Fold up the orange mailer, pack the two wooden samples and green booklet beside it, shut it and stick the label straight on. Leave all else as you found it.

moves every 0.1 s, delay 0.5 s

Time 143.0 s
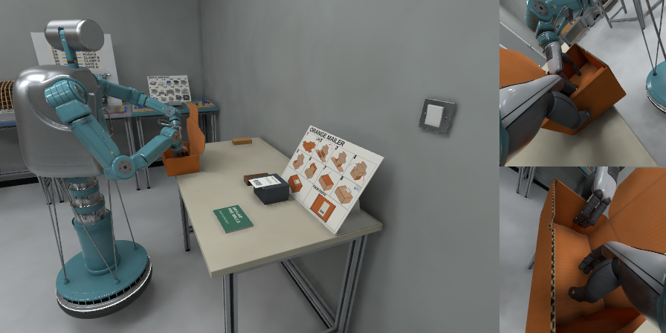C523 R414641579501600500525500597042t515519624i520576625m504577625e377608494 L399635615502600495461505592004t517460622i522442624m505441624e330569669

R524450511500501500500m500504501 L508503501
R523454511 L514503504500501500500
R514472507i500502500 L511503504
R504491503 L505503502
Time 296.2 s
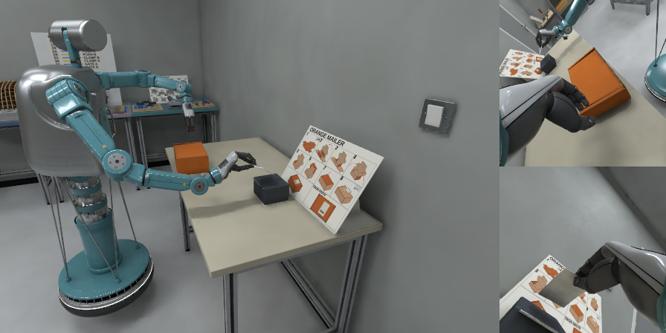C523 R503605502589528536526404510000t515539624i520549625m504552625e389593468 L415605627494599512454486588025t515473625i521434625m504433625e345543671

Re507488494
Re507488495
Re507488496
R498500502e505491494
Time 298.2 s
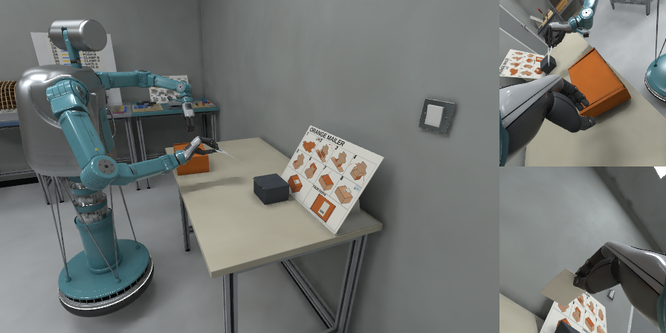C523 R456602543591529531528404509000t515539624i520549625m504551625e377598460 L415605627494599512454486588025t515473625i521434625m504433625e345544671

R457504540e482518535
R457505539500501500500e482515536
R457506539500501500500e480512537
R460506536500502500500e479509536
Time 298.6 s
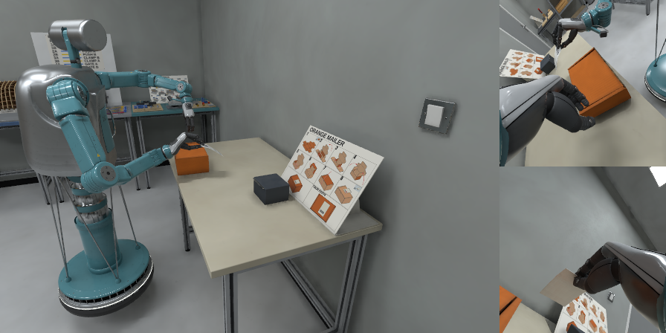C523 R438603560591531528529405509000t515539624i521549625m504551625e369607471 L415605627494599512454486588025t515473625i521434625m504433625e345543671

R467504529e483506530
R477503520
R489502510
hold
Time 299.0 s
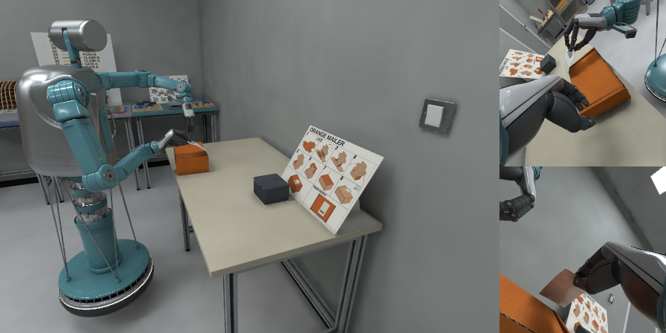C523 R420605576592531526529405509000t515539624i521549625m504551625e361614486 L415605627494599512454486588025t515473625i521434625m504433625e345544671

hold
hold
hold
R506500502503500502500 L505502492
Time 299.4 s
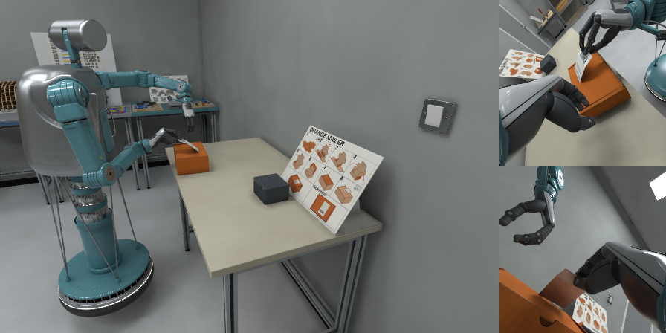C523 R412606583592531525529405508000t515539624i521549625m504551625e355616495 L415605627494599512454486588025t515473625i521434625m504433625e345544671

R511500503506500502500 L510504483
R512503503506500502500 L515506475e521500484
R508506502505500502500 L517507472501500500500
R501509500502500503500 L517506471
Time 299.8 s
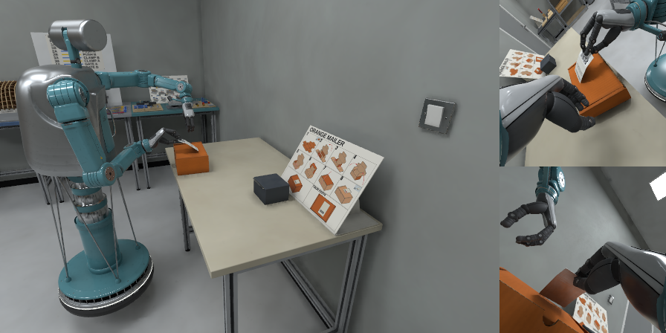C523 R412606583592531525530405508000t515539624i521549625m504551625e355616495 L415605627494599512454486588025t515473625i521434625m504433625e345544671

R495510499500500504500 L516506471
R494510499499500505500 L515506474
R496509499499500505500 L512505479
R498508499498500505500 L507502488
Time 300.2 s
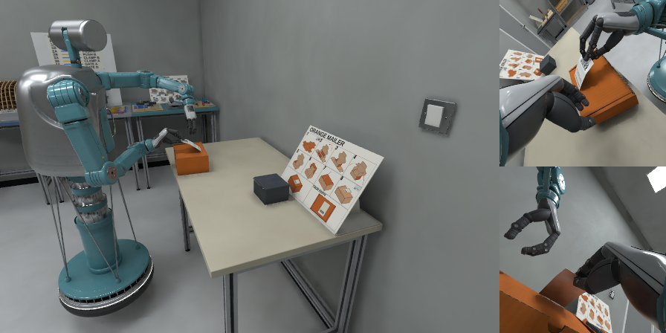C523 R416608584591531527532405501000t515539624i521549625m504551625e357616497 L421607618494599513454486588025t515473625i521434625m504433625e353544665

R498507499498500504500
R498507500498500504500 L501500500
R499507500499500505500
R500506500499500505500
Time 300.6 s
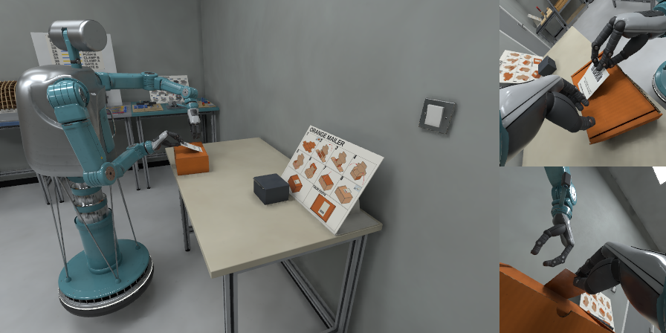C523 R414612584589537527538408502000t515539624i521549625m504551625e354616497 L427610607493599513454485588025t515473625i521434625m504433625e360546657

R500506500499500504500
R499504500499500502500
hold
hold
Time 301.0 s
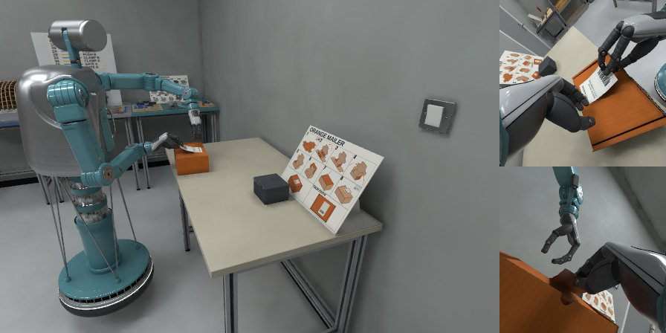C523 R414615584586545526545411504000t515539624i521549625m504551625e352616497 L428610606494599513454486588025t515473625i521434625m504433625e361546656

R500500500
hold
L501501496
L503502489
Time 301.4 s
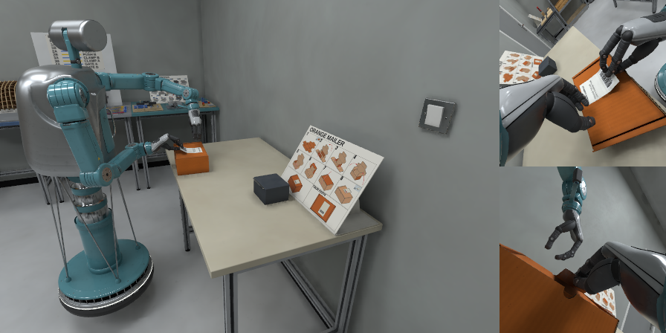C523 R413617584584547526548412505000t515539624i521549625m504551625e352616497 L428610606494599513454486588025t515473625i521434625m504433625e361546656

L506505478e511500485
L510508467e516502476
L510513469e515506476
L505520482e509511484
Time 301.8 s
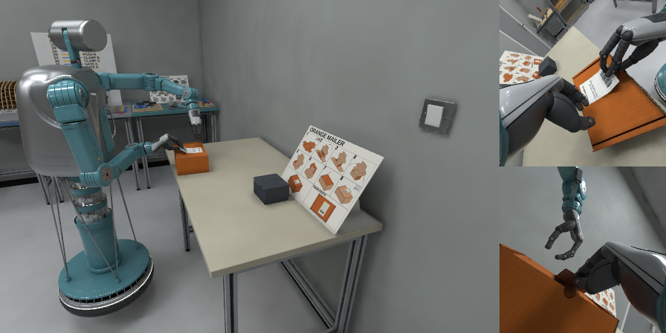C523 R413617584584547526548412505000t515539624i521549625m504551625e352616497 L428610606494599513454486588025t515473625i521434625m504433625e361546656

R500500500 L501520495e503511493
L500514499
L500509500
hold
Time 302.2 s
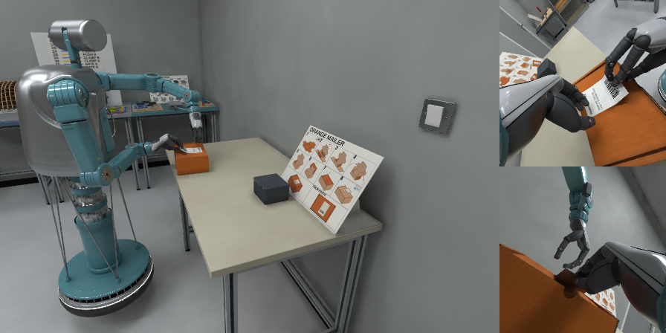C523 R413617583584547526548412505000t515539624i521549625m504551625e352616497 L432614594494599513454485588025t515473625i521434625m504433625e367547647

Rt501510497i500498498m500498500 L500504501
hold
Li499497501
hold
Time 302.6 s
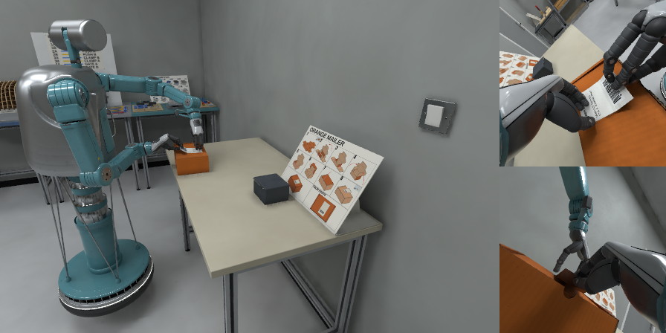C523 R413617583584547526547412505000t515539624i521549625m504551625e352616497 L432619593494599513454486588024t515473625i521435625m504434625e367551645

hold
R500499500t501505499i500499500m500499500 Li500496502m499499501
R501497500t500500499i500501500m500499500 Li500495502
R501496500t500499500m500501500
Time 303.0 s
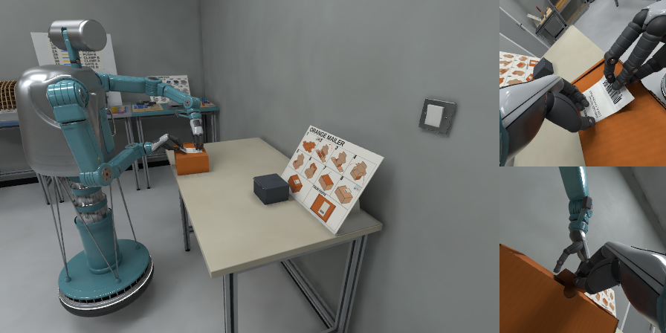C523 R413617583584547526547412505000t515539624i521549625m504551625e352616497 L432619593494599512454486588023t515473625i521436625m504434625e367551645

R500497500t500498500i500502501m500502500 Li500494501
R500498500t500499500i500504501m500503500
Rt500498500i500506502m500504500 Li500493501
Rt500493500i500514501m500509500 Lm500499501
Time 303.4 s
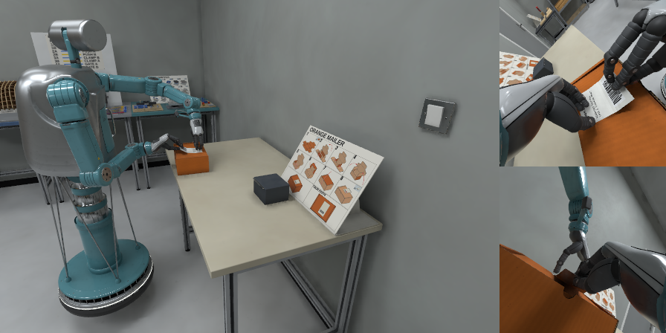C523 R413616583584547526547412505000t515538624i521550625m504552626e352616497 L432619593494599512454486588023t515473625i521436625m504434625e367551645

Rt500491500 Li500493501
R497500499t500492500i501511501 Li500493501
R493500498t500495499i500503499 Li500493501
R489500497e497501496 Lm500499501
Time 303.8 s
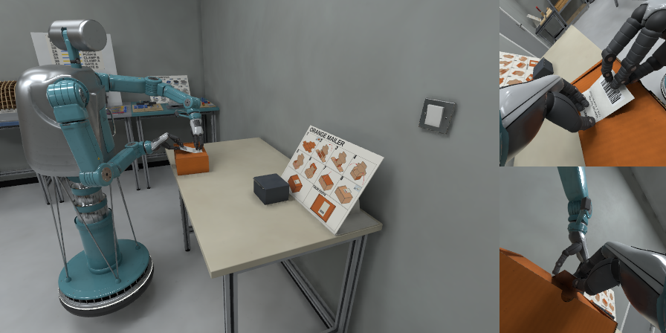C523 R413615583584547525548412505002t515535624i521550625m504554626e351616497 L432619593494599512454486588024t515473625i521436625m504434625e367551645

R488499497e497501496
R486498496e494501495 Li500495501m501498500
R485496493t500501500
R488492483t500502500 Li500496501m500499500
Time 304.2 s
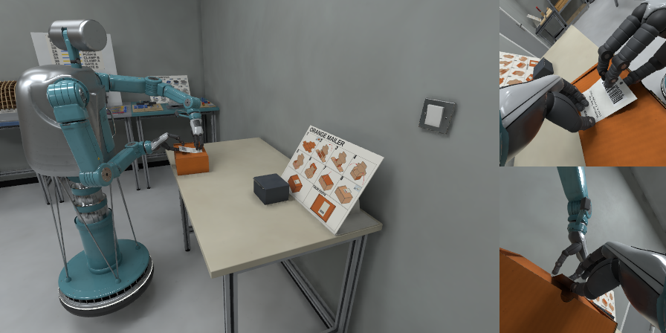C523 R413615583585547525547412505022t515526624i521563627m504562626e351616496 L432619593494599512454486588024t515473625i521434625m504434625e367551645

R494488470 Li500497501
R504488458t501503500
R514491451e508490453 Li500499501m500501500
R520494449t500502501e512486450
